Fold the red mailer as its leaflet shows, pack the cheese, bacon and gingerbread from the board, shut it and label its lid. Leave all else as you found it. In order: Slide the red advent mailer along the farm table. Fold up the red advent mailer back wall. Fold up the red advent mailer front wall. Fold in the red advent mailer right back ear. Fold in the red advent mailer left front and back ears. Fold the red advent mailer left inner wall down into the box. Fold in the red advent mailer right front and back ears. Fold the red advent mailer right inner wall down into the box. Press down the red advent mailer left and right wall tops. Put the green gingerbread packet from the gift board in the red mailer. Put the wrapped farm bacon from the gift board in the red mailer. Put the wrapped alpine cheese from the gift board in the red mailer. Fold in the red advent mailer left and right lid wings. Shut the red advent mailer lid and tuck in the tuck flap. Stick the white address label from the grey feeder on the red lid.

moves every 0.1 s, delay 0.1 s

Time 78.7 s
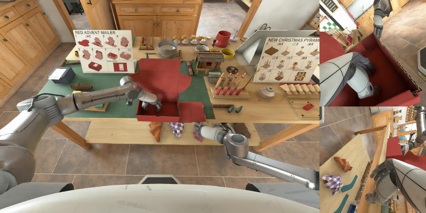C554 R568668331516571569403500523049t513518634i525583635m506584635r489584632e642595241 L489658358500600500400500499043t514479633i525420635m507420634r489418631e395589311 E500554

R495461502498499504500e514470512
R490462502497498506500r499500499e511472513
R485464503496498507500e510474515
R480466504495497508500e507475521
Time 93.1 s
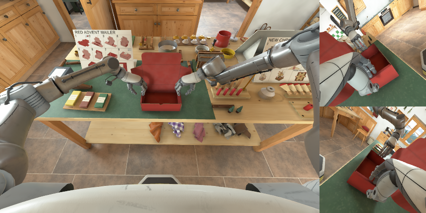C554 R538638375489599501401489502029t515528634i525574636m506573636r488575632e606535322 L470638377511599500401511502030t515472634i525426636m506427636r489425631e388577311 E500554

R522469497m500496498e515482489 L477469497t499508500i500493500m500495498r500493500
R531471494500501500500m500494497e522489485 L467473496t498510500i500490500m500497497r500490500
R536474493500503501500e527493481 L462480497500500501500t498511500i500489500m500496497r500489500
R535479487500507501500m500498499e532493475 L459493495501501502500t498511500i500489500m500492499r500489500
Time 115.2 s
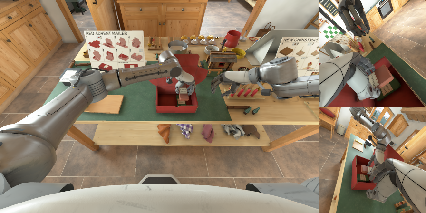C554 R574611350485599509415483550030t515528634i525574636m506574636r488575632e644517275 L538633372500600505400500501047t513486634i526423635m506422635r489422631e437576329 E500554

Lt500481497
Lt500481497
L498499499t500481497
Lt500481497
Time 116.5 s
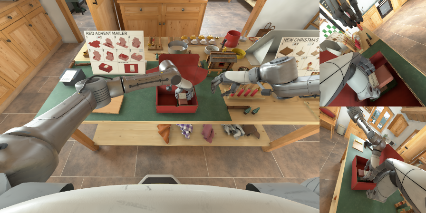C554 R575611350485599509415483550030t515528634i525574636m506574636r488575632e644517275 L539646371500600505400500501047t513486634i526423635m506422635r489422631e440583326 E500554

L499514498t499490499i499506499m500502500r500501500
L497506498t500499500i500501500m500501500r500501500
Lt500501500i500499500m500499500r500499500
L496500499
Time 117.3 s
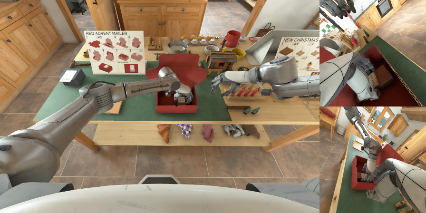C554 R574611350485599509415483550030t515528634i525574636m506574636r488575632e644517275 L538654371500600505400500501052t512488634i526421636m506420635r489420631e441587324 E500554

L496463499t500501500r500492500e491481509
L492458499t500498500i499495500
L481463499t500499500i500498500m500496500r500496500
L466474500i500498500m500496500r500496500
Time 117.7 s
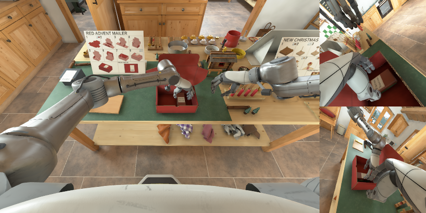C554 R574611350485599509415483550030t515528634i525574636m506574636r488575632e644517275 L537643371500600505400500501063t512491634i525411635m506413635r489412631e436581327 E500554

L453485501i500498500
L446491501
L444495501
L443496501
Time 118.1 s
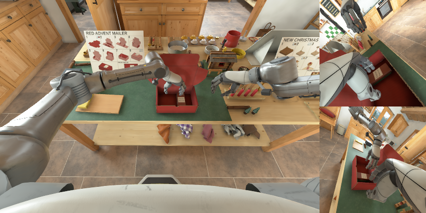C554 R575611350485599509415483550030t515528634i525574636m506574636r488575632e644517275 L519633371500600506400500501066t512490634i525408635m506409635r489408631e419577326 E500554

L442495501e458490488
L442495501
L443496501
L442498501
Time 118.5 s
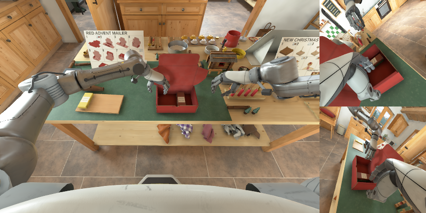C554 R575610350485599509415483550030t515528634i525574636m506574636r488575632e644517275 L496631372500600506400500501066t512490634i525408635m506408635r489408631e401574320 E500554

L442499500
L441500500500501500500
L442501500
L443501500499501500500e476491483
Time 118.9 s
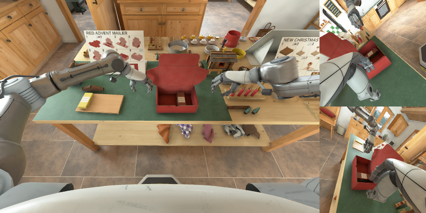C554 R575610350485599509415483550030t515528634i525574636m506574636r488575632e644517275 L472630373500600506400500502066t512490634i525408635m506408635r489408631e386571312 E500554

L443501500499501501500e478489484
L443501499499501501500
L443501499500501500500
L443501500500501500500
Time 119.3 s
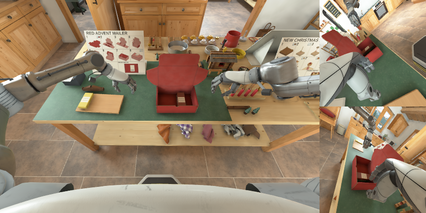C554 R575611350485599509415483550030t515528634i525574636m506574636r488575632e644517275 L449631374500600505400500503066t512490634i525408635m506408635r489408631e375568304 E500554

L444501500
L443501499499501501500
L444501499e491492491
L444501499500501501500
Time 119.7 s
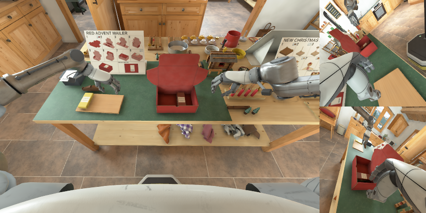C554 R575610350485599509415483550030t515528634i525574636m506574636r488575632e644517275 L425632374501600506400500505066t512490634i525408635m506408635r489408631e368566296 E500554

L444500500
L444500499500501500500
L445501500
L446502499499501501500
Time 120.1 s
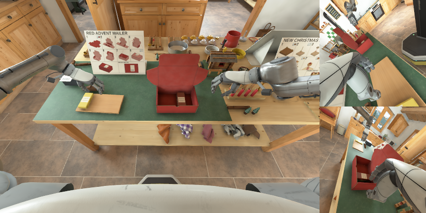C554 R575610350485599509415483550030t515528634i525574636m506574636r488575632e644517275 L401632375501600506400501506066t512490634i525408635m506408635r489408631e364563293 E500554

L456502499e505498508
L470502499e505497509
L484502499e505500507
L494500500
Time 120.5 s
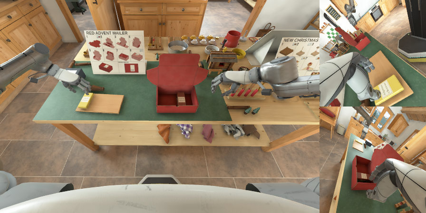C554 R575610350485599509415483550030t515528634i525574636m506574636r488575632e645517275 L383633375501600505400501507066t512490634i525408635m506408635r489408631e365563294 E500554

hold
L501499499
hold
L500509499t500499500i500501500m500501500r500501500
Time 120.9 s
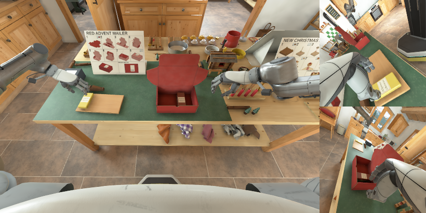C554 R575611350485599509415483550030t515528634i525574636m506574636r488575632e644517275 L381634375500600505400500507066t512490634i525408635m506408635r489408631e366563294 E500554

L498526499500501500500
L498537499
L499536499
L500530498
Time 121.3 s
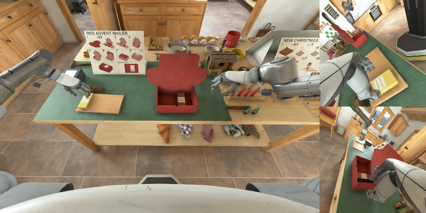C554 R575611350485599509415483550030t515528634i525574636m506574636r488575632e644517275 L380643375501600505400500508064t512489634i525409635m506409635r489408631e369568297 E500554

L500526498501500501500
L500518498
L501508499
hold
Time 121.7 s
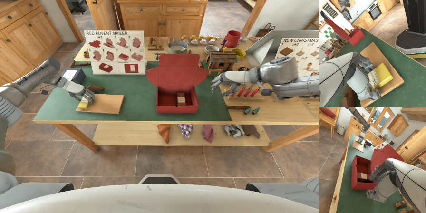C554 R575611350485599509415483550030t515528634i525574636m506574636r488575632e644517275 L380655375501600505400500508064t512489634i525409635m506409635r489409631e373574299 E500554

hold
Lt501496500i500504500m500503500r500504500
Lt501495500i500505500m500505500r500505500
Lt501495500r500505500
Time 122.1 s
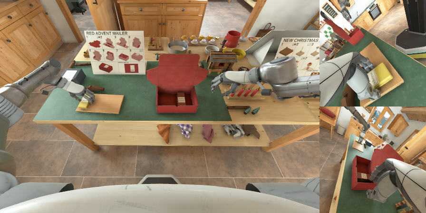C554 R575611350485599509415483550030t515528634i525574636m506574636r488575632e644517275 L380655375501600505400500508061t512488634i525409635m506411635r489410631e374575299 E500554

Lt501496500i500506500m500505500r500505500
Lt501496500m500504500r500505500
Li500505500m500504500r500505500
Li500505500m500505500r500505500
Lt500499500i500505500r500505500
Lm500505500r500505500
Lt500499500i500505500m500505500r500506500
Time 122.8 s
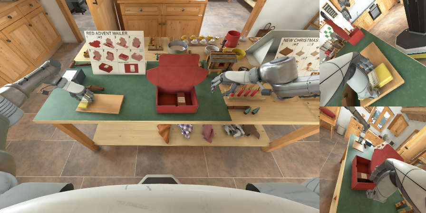C554 R575611350485599509415483550030t515528634i525574636m506574636r488575632e644517275 L381655375501600505400500508055t513486634i525414635m506416635r489416632e373575299 E500554

Lt500499500m500505500
Li500505500m500506500r500506499
Lt500498500i500505500m500506499r500507499
Lt500498500m500506499
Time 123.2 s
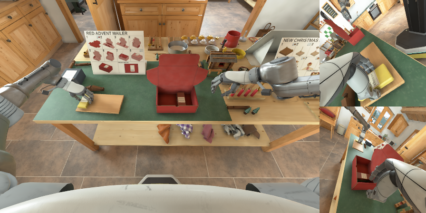C554 R575611351485599509415483550030t515528634i525574636m506574636r488575632e644517275 L381655375501600505400500508054t512489634i525418635m506419636r488420632e373575299 E500554

Li499505500m500506499r500506499
Lt500497500i499505500m500506500r500506500
Lt500498500i500505500
Li500506500m500506499r500506499
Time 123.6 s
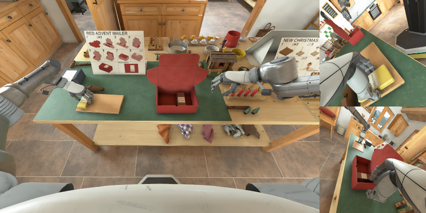C554 R575611351485599509415483550030t515528634i525574636m506574636r488575632e644517275 L381655375501600505400500508054t512492634i525421636m506422636r488423632e373575299 E500554

Li500506500m500507499r500508499
Lt500497500i500506500m500507499
Li500507499m500507499r500507499
Lt501496500i500508499m500507499r500501499
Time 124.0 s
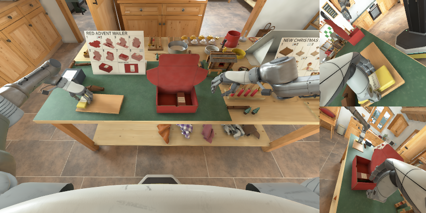C554 R575611351485599509415483550030t515528634i525574636m506574636r488575632e644517275 L381655375501600505400500508053t511495634i525425636m506426636r488427632e373575299 E500554

Lm500502499
Lt501496500
Li499508500
Li499508499
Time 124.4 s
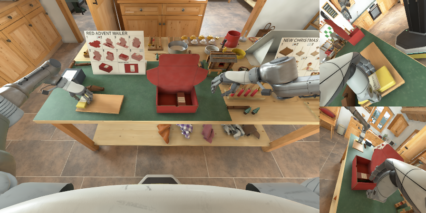C554 R575611351485599509415483550030t515528634i525574636m506574636r488575632e644517275 L381655375501600505400500508053t511496634i526427636m506427636r488426632e373575299 E500554

Lt501495500i499504499
Lt501487500i499508497m500505498r501502499
Lt501481500i499511497m500506498
Lt502476499i498514496m500508498r500503499
Lt502477499m500507498
Lt502478499
L499491499t502478499
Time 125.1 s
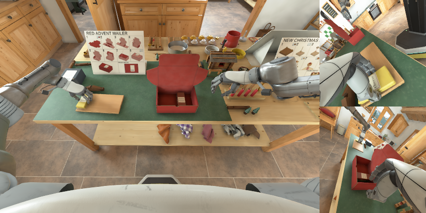C554 R575611351485599509415483550030t515528634i525574636m506574636r488575632e644517275 L380655375501600505400500508050t511494634i525429636m506428636r489427631e373575299 E500554

L499473499t502478499e490484496
L501457499t502478499
L505452498t502478499
L514459497t502478499
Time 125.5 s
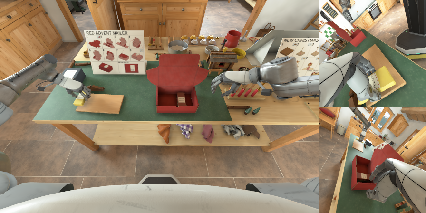C554 R575611350485599509415483550030t515528634i525574636m506574636r488575632e645517275 L381646375500600505400499508049t511494634i525430636m506428636r488427631e369569296 E500554

L525469498t502478499
L537481498500499499500t502478499
L547490498t502478499e499497501
L553495497500499499500t502478499e502500504
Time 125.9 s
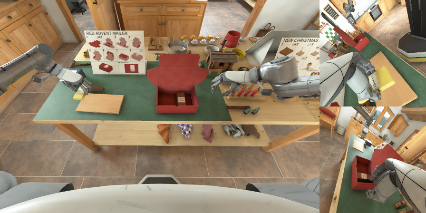C554 R575610350485599509415483550030t515528634i525574636m506574636r488575632e644517275 L388633375500600506400499508049t511494634i525430636m506428636r488427631e364563293 E500554

L555496497500498500500t502478499e504502505
L555496497t502478499e506504507
L555496497500499499500t502478498e508504509
L555496498t502477498i499513497m500508498e511505513
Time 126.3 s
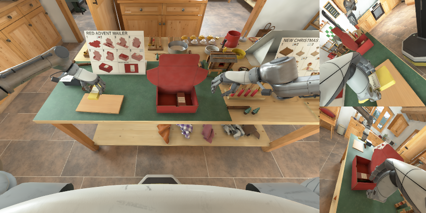C554 R575611350485599509415483550030t515528634i525574636m506574636r488575632e644517275 L412631373499600505400499505048t511493634i525430636m506428636r488427631e365563294 E500554

L555497498500499499500t502477498e513507514
L555497497t502477498e514507515
L555496497501499499500t502477498i498514496m500509497e515507515
L554496497501499499500t502477498e518507518
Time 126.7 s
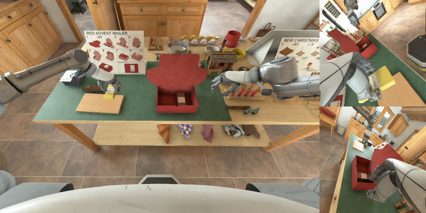C554 R575611350485599509415483550030t515528634i525574636m506574636r488575632e644517275 L435630372500600504400499504047t511493634i525430636m507428636r488427631e370565299 E500554

L554496497501499500500t502477498
L554497497501499500500t502476498
L555497498t502476498
L555497498500499499500t502476498
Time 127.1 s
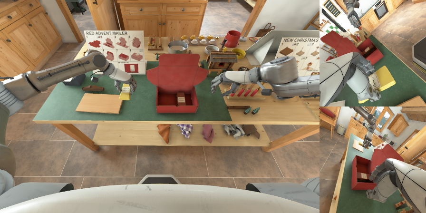C554 R575611350485599509415483550030t515528634i525574636m506574636r488575632e644517275 L455629372499600505400499503047t511493634i525431636m507429636r488427631e378568306 E500554

L554498499t502476498
L554498500t502476498
L554499500t502476498e536506522
L554499500t502476498e538505521
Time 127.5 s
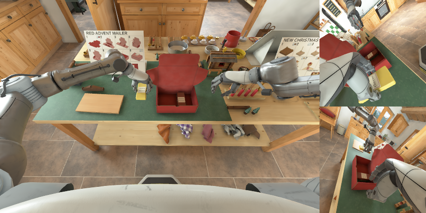C554 R575611350485599509415483550030t515528634i525574636m506574636r488575632e644517275 L481629371500600504400500501047t511493634i525431636m507429636r488427631e390572315 E500554

L553501500t502476498e540506519
L551504501t502476498
L549508501t502476498
L536509500t502476498
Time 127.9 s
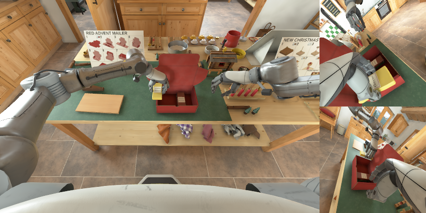C554 R575610350485599509415483550030t515528634i525574636m506574636r488575632e644517275 L504630372500600504400500501047t511493634i525431636m507429636r488427631e407574323 E500554

L517505500t502476498
Lt502476498
Lt502476498
Lt502476498
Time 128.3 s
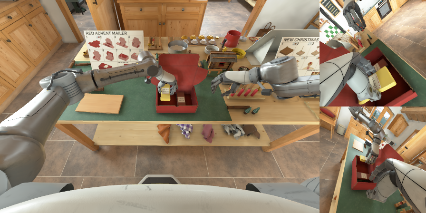C554 R575611350485599509415483550030t515528634i525574636m506574636r488575632e644517275 L514633372500600505400500501047t511493634i525431636m507429636r488427631e415576325 E500554

Lt502476498
L500501499t502476498
L502513499t502476498
L503527499t502476498
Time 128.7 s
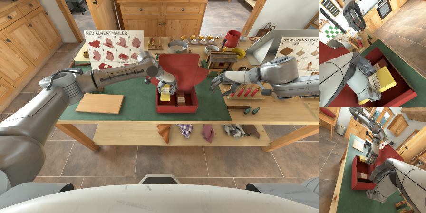C554 R575611350485599509415483550030t515528634i525574636m506574636r488575632e644517275 L514633372500600505400500501047t511493634i525431636m507429636r488427631e415576325 E500554

L504535499t502476498
L505535500t502476498
L504531500t502476498
L503527499t502476498
